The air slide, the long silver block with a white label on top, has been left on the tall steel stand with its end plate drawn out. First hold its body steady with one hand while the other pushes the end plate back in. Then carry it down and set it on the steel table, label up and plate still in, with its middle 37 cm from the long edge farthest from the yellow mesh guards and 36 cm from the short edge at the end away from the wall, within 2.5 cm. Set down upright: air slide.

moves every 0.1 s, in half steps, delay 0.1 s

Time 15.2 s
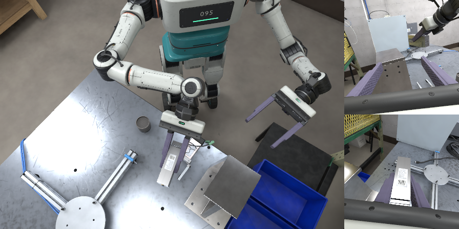C567 R487683281469555422407500537036e440657364 L564680307421512440440500580113e627712409

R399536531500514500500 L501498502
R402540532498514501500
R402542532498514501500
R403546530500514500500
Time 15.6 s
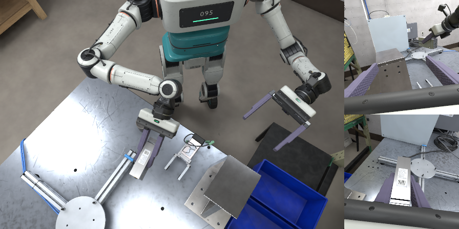C567 R465692288461554426412500547036e424662371 L564679307421513441440500580128e627712409

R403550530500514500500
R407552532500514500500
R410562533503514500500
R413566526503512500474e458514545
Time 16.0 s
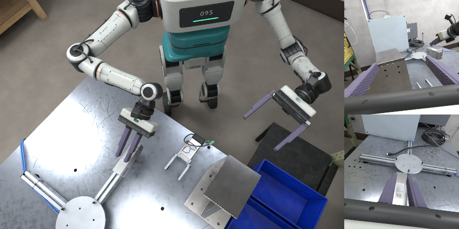C567 R444703294454554430417501556026e411667381 L564679307421512441440500580128e627712409

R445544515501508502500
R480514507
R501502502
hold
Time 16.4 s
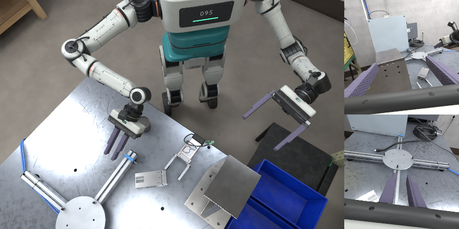C567 R432712298449554433420500560019e405670387 L564679307421512440440500580128e627712409

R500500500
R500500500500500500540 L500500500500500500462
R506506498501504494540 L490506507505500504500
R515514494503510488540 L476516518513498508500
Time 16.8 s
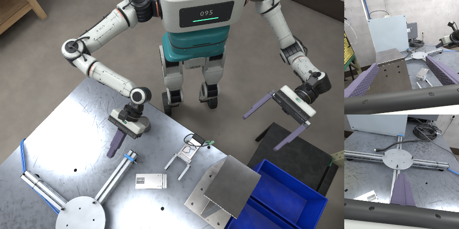C567 R432712298449554433421500561000e406670386 L564679307421512440440499580128e627713410

R525524487507514483540 L460526529522498514500
R530530483508518477540 L449534535527498517500
R534534483508520474540 L444536535530498518500
R535534484508520474540 L440538536530498518500
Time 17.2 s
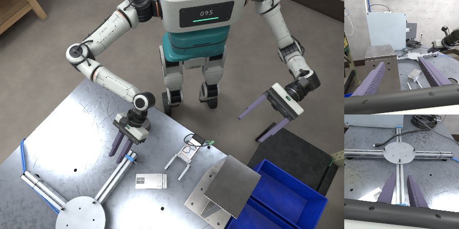C567 R436717296450563441427507568039e410671381 L556685313420514441440482578090e626716413

R535536484508520474540 L437538533531498519500
R537536483507520473523 L436538531531498519500
R537538483509520471500 L437538529531498519500
R535538484509522471500 L436538527531500519500
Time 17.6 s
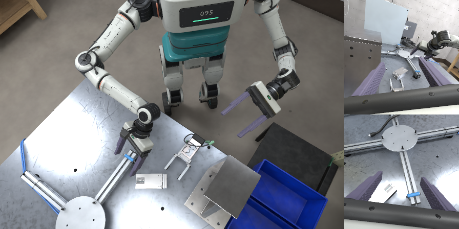C567 R444724292456576453441515580102e419673374 L542693320419516443443457569090e622722417

R535538484507522473500 L434538525533500518500e460528507
R535538484508520474500 L434538521532498517500
R533540484508520474500 L432536519530498518500
R531540485507520473500 L433536516531498519500
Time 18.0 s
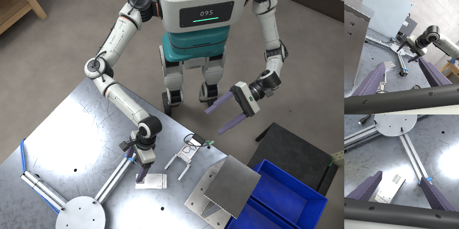C567 R452733289466587465459519589102e427677370 L528701325418518446450434555090e614728418

R529542486507520473500 L432538515531498519500
R527544486507520473500 L431538513530498518500
R527544486507520473500 L433536509530496518500
R523544488507520475500 L433536506530498518500
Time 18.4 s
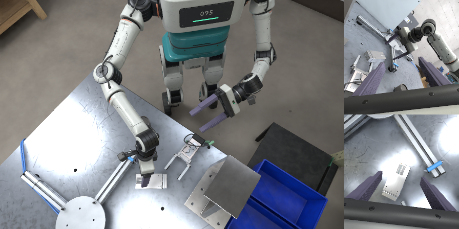C567 R458742285480595476478520596102e434680367 L513709328416518449460416537090e603733420

R519542492506518478500 L436532504529498516500
R514538492506516478500 L444528504525498514500
R508530494504512482500 L457522502519498513500
R505522496503510488500 L467516499514498509500
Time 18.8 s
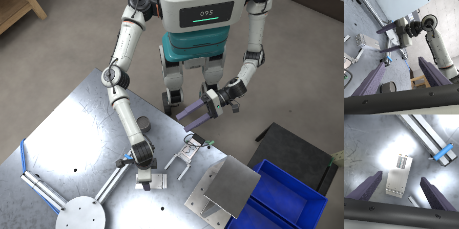C567 R463751283495598484495516599102e441683365 L499716329414518451471406517090e591736421

R503514498503506493500 L480510500509500506500
R500506497500502497500 L493504500504500502500
hold
hold
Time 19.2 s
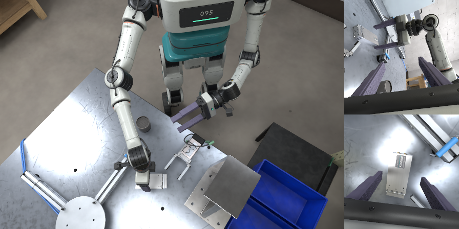C567 R463755283500599486501514599102e443684365 L494719329414517452476404510090e587736422

R499524496
R500548493500500500482 L500500500
R500554493
R500544493
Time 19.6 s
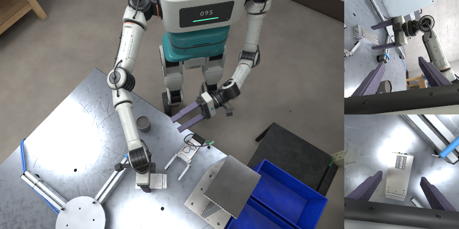C567 R463760282500599486501514599102e446686364 L494718329414517452475404510090e587736422

R499524496
hold
hold
R500500500498500501460
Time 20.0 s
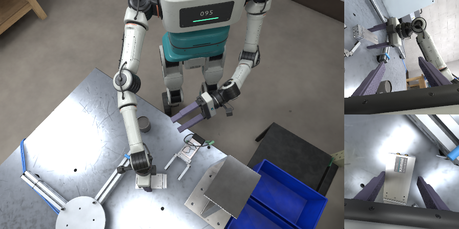C567 R463766281500599486501514599084e450687364 L494718329414517452475404510090e587736422

R500500500498500501460
R498502501500500500460
R498502501500500500490
R498502501500502500490
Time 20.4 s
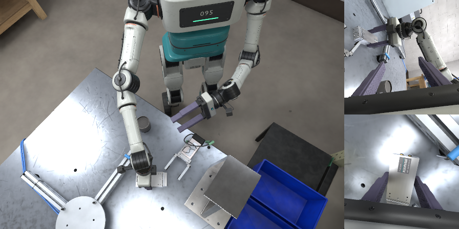C567 R463766281500599485501515599066e449687364 L494718329414517452475404510090e587736422

R498502501500500500490
R500502500500500500500
hold
hold
hold
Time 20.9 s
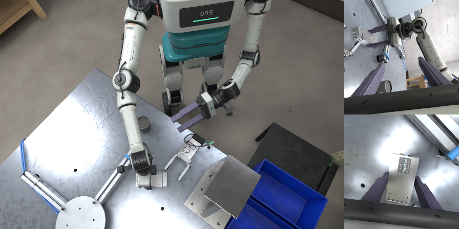C567 R463766281500599485501515599066e449687364 L494718329414517452475404510090e587736422

hold
R500484500
R500462500
R502432499498496497500
R504412505496490495500
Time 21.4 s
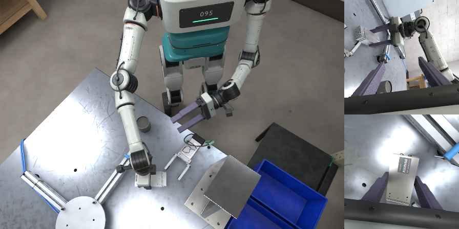C567 R463761281500599485501515599066e447687364 L494719329414517452475404510090e587736422

R502404513493482490500
R501404522491472487500
R500410537491468484500
R502416553491468484500 L497500500
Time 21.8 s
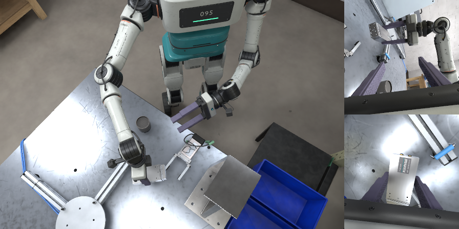C567 R463742285509598481486521597066e433682367 L494718329414517452475404510090e587736422

R504428566489468485500 L477504489
R504438574491468484500 L454508477
R506454573492472486500 L441512469
R510466565493476487500 L439512467
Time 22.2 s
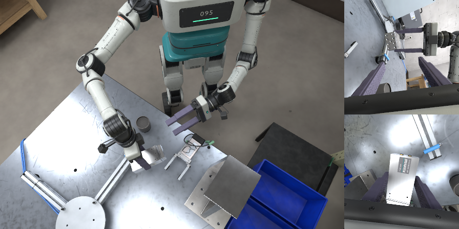C567 R464729299524594478467530589066e416680378 L488720325414517452476404510090e583735419

R516476553496484491500 L447510472
R517480537498492494500 L462508478
R512488521 L479504488
hold
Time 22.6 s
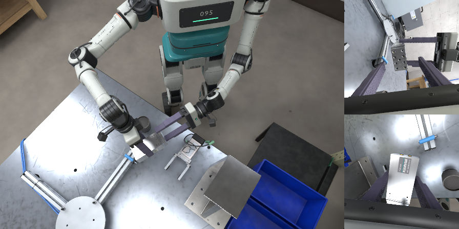C567 R466725309531592477460534585066e407680386 L477722320414517452475404510090e575731413

hold
hold
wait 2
R501494502
R503492500
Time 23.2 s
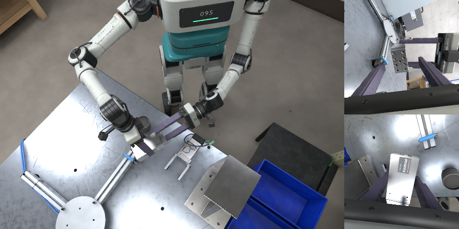C567 R467725309531592478460534585066e407680386 L477722320414517452475404510090e574731413

R501492502499500498500
R500494500
L501498502
hold
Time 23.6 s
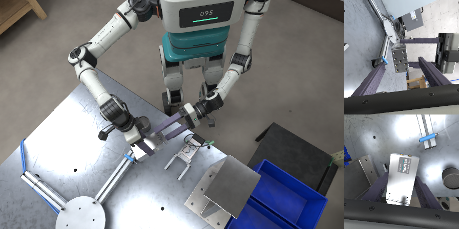C567 R467725309531592477460534585066e407680387 L477722320414517452475404510090e574731413

L491502494500500500480
L468506483
L454508477500500500460
L456508477499500498460e481474470
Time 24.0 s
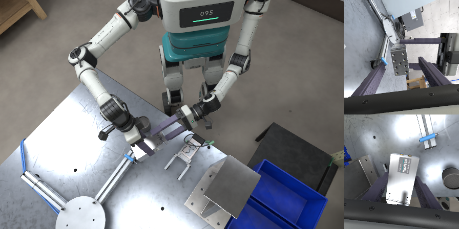C567 R467725309531592477460534585066e407680386 L473723317414517452475404510089e572729411

L472506486499500498469e496478474
L490504493
hold
L501498502
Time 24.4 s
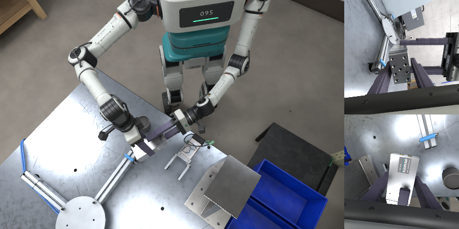C567 R467725309531592477460534585066e407680386 L468724314414517452475404510048e570725406

L501498502500500500460
L501500502500500500460
L500498500500500500490
L500498500500500500490
L500498500500500500490
hold
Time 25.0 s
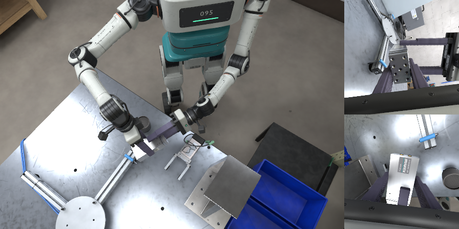C567 R467724309531592477460534585066e407680386 L468724314414518452475404510036e570725406

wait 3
R501500502500500500540
R501500502500500500540
R501500502500500500540
R501498502500500500540
R500500503500500500528 L498488501
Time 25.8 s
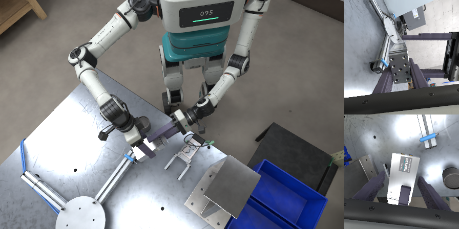C567 R467724309531592477460535585098e407680386 L468725314414519452474404509036e570725406

hold
hold
hold
hold
